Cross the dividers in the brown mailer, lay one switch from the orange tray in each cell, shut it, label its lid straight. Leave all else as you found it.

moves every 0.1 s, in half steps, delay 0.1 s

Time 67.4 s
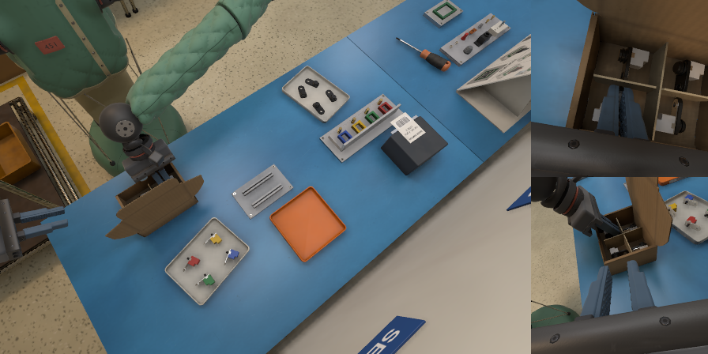C569 R397661288577550541547500412020e234662288 L442693314532585458420500440004e503625434

R500498503500500500520 L501498502500500500516
hold
hold
L500496503
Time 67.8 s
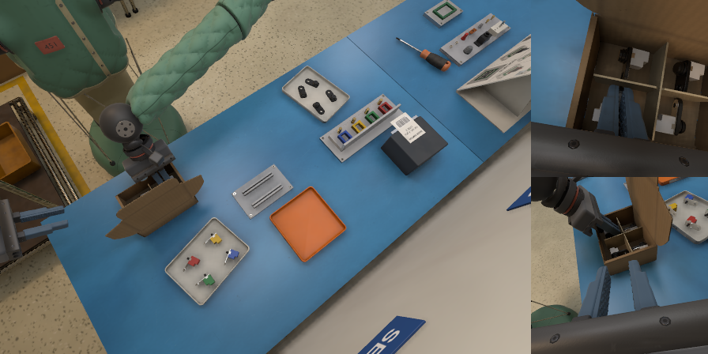C569 R397661288577550541547500412040e234662288 L442693314532585458420500440017e503625434

L498492504
L496472508
L492448513
L491432514
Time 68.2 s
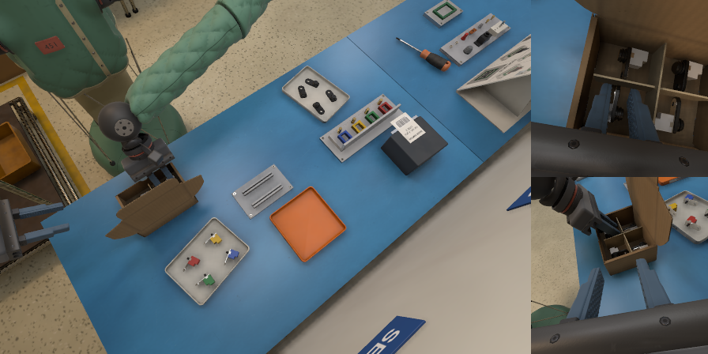C569 R397661288577550541547500412040e234662288 L441689315532585458420500440020e502622435

L491428514498500501500e493472508
L492440513e493476508
L498452511500502500500e498486507
L507456512500512500500e508498521
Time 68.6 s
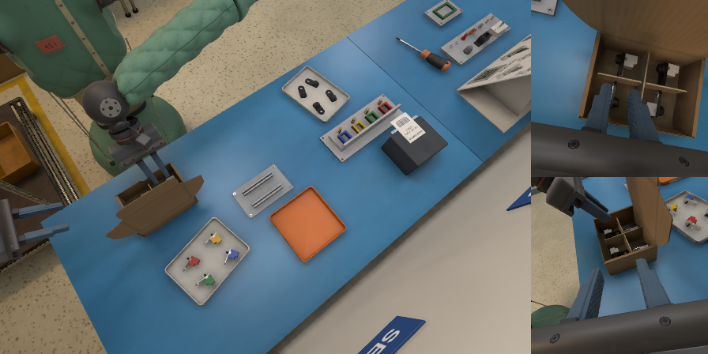C569 R397661288577550541547500412040e234662288 L439676317531585457420500440020e501616439

L516454515496524501500e517506540
L523464518493530500500
L526474518494534499500
L525480516494536499500
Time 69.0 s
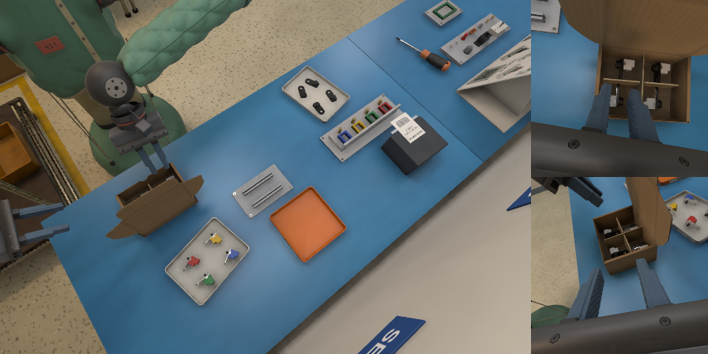C569 R397661288577550541547500412040e234662288 L442669319525584451412498453020e505617447

L524482515493536500500
L526482515493536500500
L526482515493536500500e519528548
L525482516494534499500e518530544
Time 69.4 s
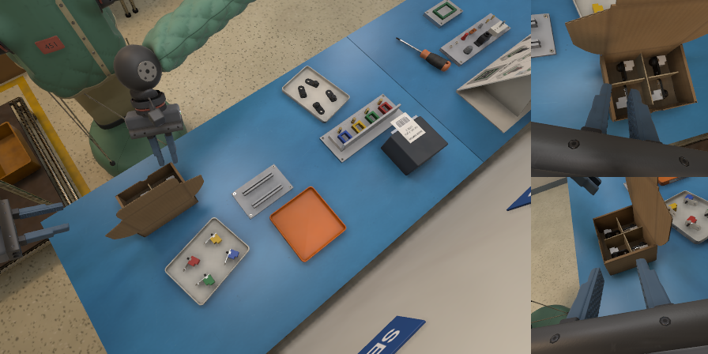C569 R397661288577550541547500412040e234662288 L448665323508581442402497482020e512624463

R503494500 L524480519494534499500e519538541
R512480486498496504500 L526482518493536500500e516540538
R524464469496494505500 L525482516493536500500e514534535
R536450455494490509500 L525484513493536500500
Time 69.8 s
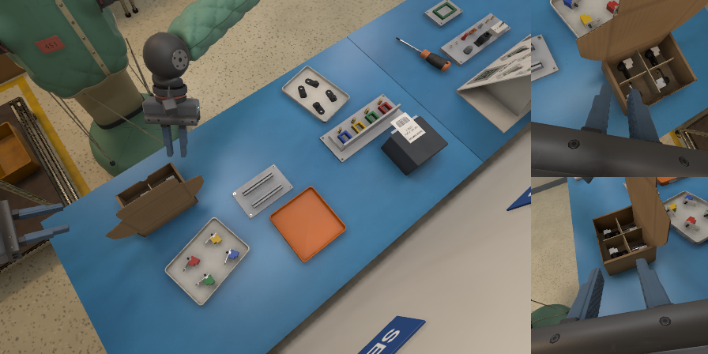C569 R399659286575551542549500413040e239661286 L454661326493578438400497508020e515631473

R543444445493488510500 L526482511493536500500
R555444446493488510500e605466470 L523482508494534499500
R565448453493490510500e615462473 L522480503494536499500
R578464474494492509500e620468477 L522480496496536501500
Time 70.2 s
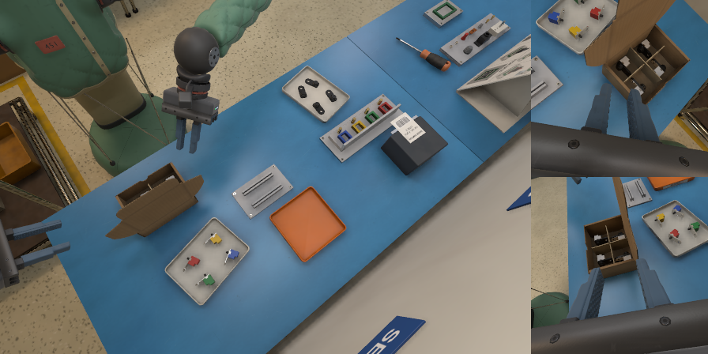C569 R409648273567559546556500417040e259653280 L459658327477575439406499534020e517638478

R591484494493494508500e615476483 L522480489494536502500
R595496513494496505500e609482488 L520478480494536502500
R589500525495498504500e600486492 L521480474497536502500
R575502536498498501500 L517478467497536502500
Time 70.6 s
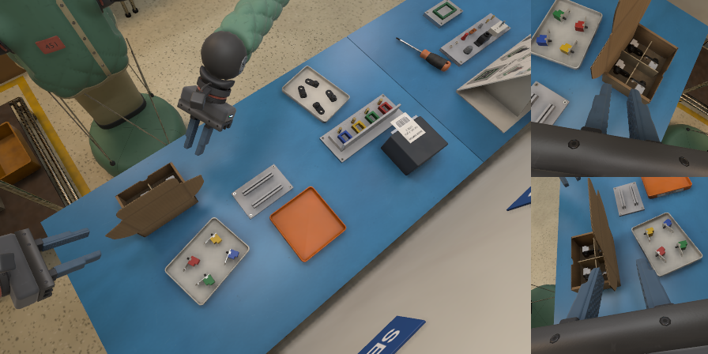C569 R429646273562564546560500420040e280648278 L464654324459573445419499558020e517643472

R561502544 L517478462496534501500
R551502544 L514478462496532501500
R541498537 L513482468497528502500
R521498522 L507488482498518501500e492508456
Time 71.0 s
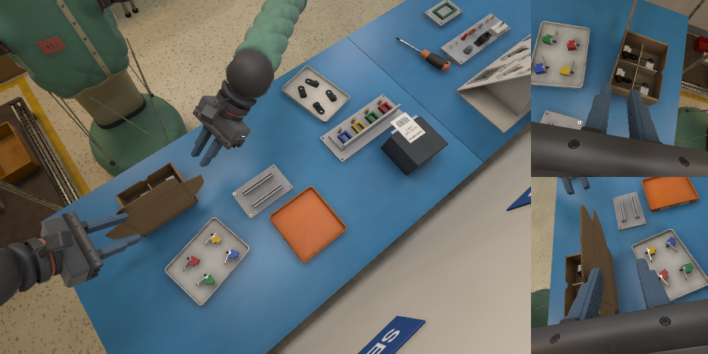C569 R442647281561564547561500420040e290647278 L468650316445571455436500577020e516647459

hold
R498496504 L497494502
R497496502
hold
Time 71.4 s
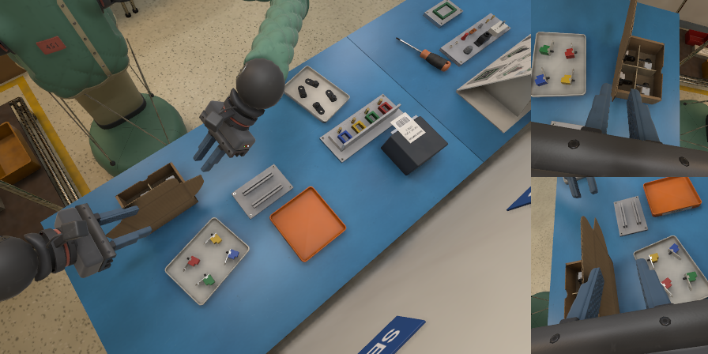C569 R444646283561564546561500420040e290647278 L469649314443570458440500580020e515646458

hold
L499500498
R496496501
hold
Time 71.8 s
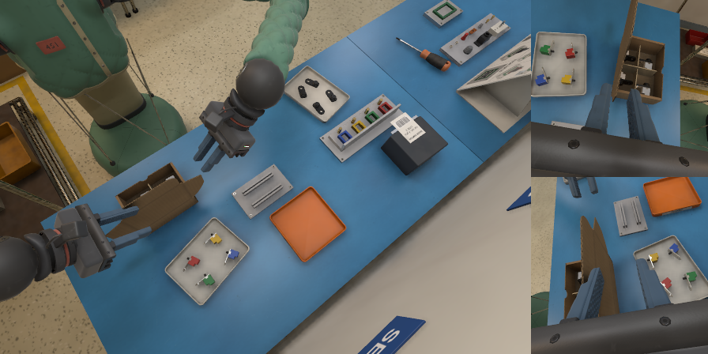C569 R444647283561564546560500420040e290647278 L469650314443571458440500580020e515646458

hold
hold
hold
L485514494500500500508
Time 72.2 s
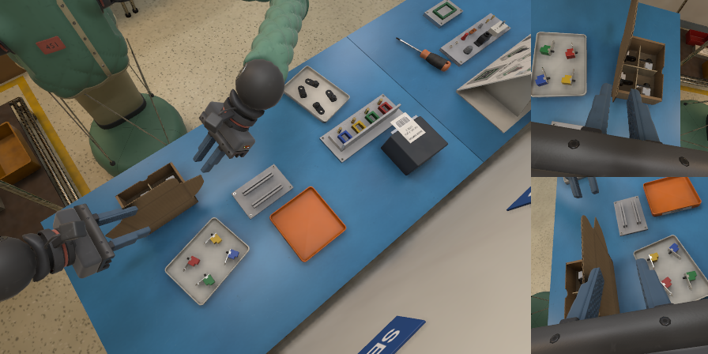C569 R444647283561564546560500420040e290647278 L469650314443571458440500580020e515646458

L472530483
L462540476
L462538476499498498500
L463538478
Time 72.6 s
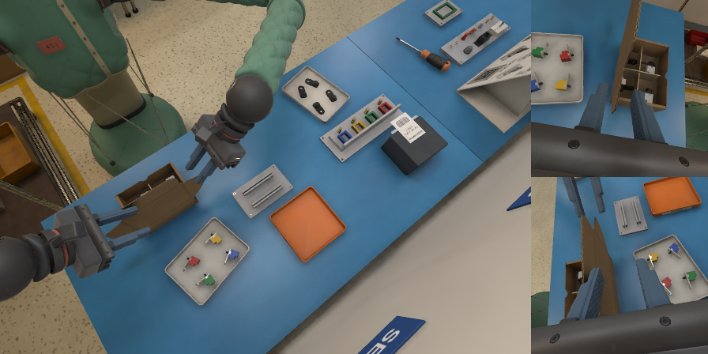C569 R444647283561564546560500420040e290647278 L463657310443571458440499580028e515648455

R500496503 L467534480
L471532482
L475528484
L484514492
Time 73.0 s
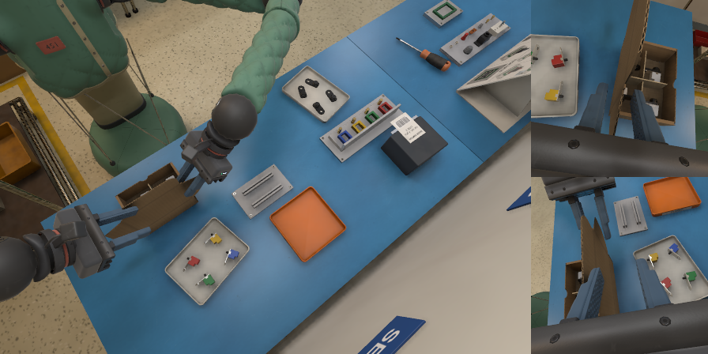C569 R444647283561564546560500420040e290647278 L457665305444571457440500580028e514651450

hold
hold
hold
L498498501
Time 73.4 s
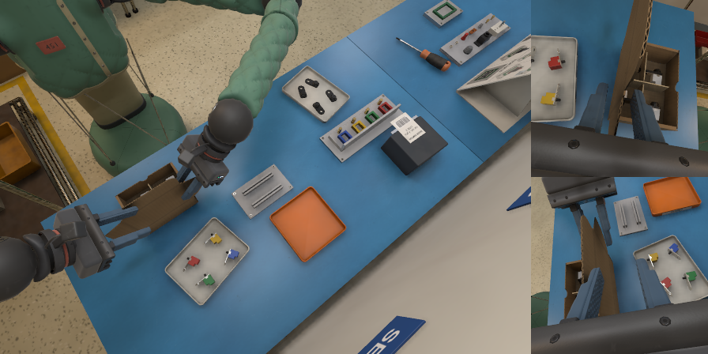C569 R444647283561564546560500420040e290647278 L456666304444571457440500580028e514652449

hold
L498498501500500500472
hold
L500496503
hold
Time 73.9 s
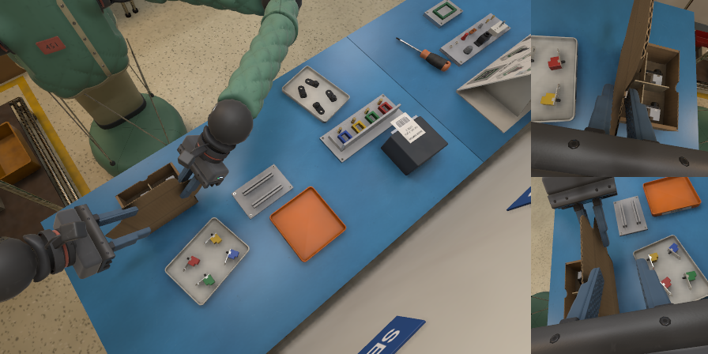C569 R444647283561564546560500420040e290647278 L455666304444571457440500580002e514652449

R493496508
R486496518498502501500
R481496524
R482496526
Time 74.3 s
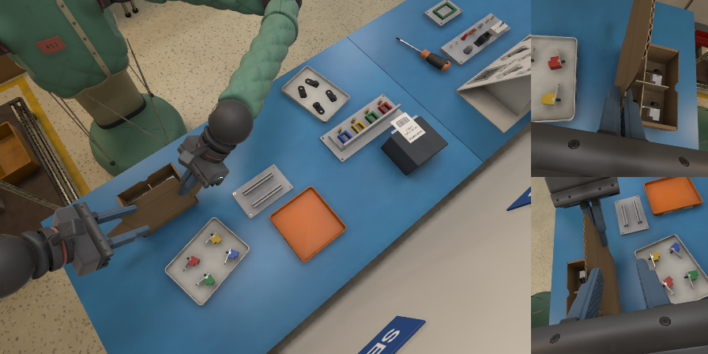C569 R442647285561565545560500420040e287647278 L456666304444571457440500580001e514652449

R482500526e494504499
R481508527e492508499
R481514527e489514498
R481522524e493520498
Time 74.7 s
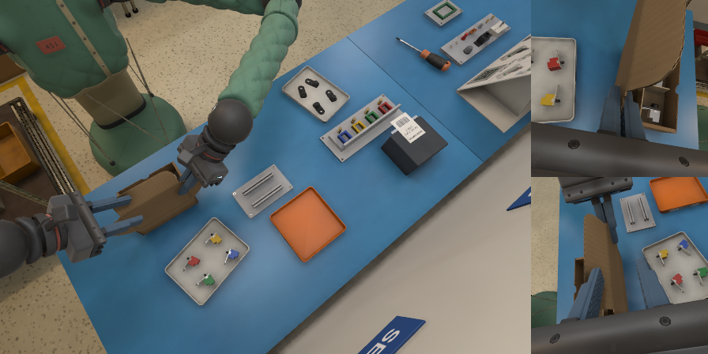C569 R438648290562565545559499420040e283647278 L455666304443571458441501581001e514652449

R486526518e496518498
R491528512
R496526508
R501526502
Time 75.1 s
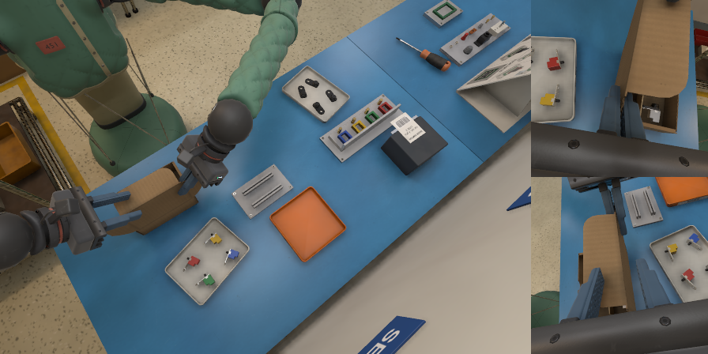C569 R436653293562564545559500420040e280649278 L455666304444571458440500580001e514652448

R503520498
R502512499
R492492496498500501500
R479470486495500506500
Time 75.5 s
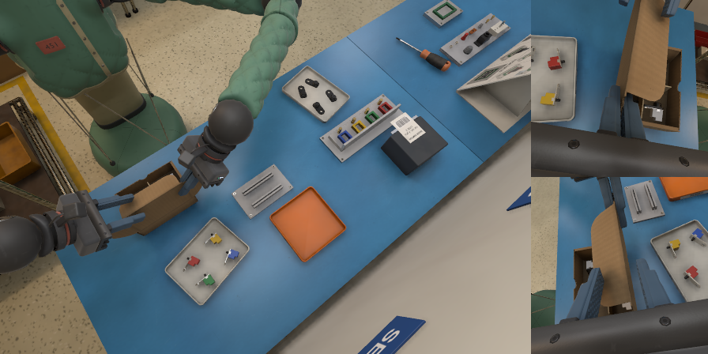C569 R436657292561564546560500420040e280651278 L456666304444571458440500580001e514652448

R462456473491500512500
R451454465490500513500
R439472456488500517500
R431502445484500519500e479478506
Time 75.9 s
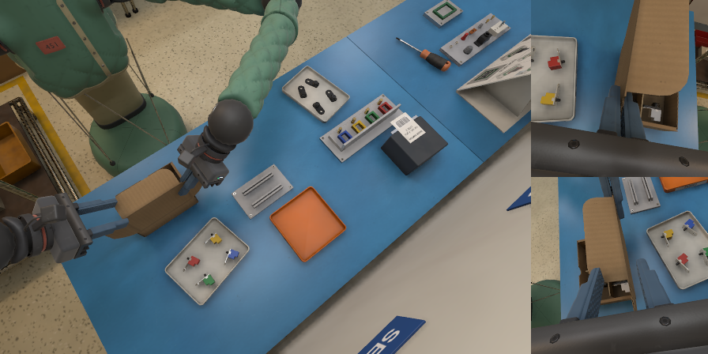C569 R429650287557571542560500420040e277645279 L456666304444571457440500580001e514652449

R436522445484500519500
R447524457488500517500
R465518474493500510500
R484508489496500505500
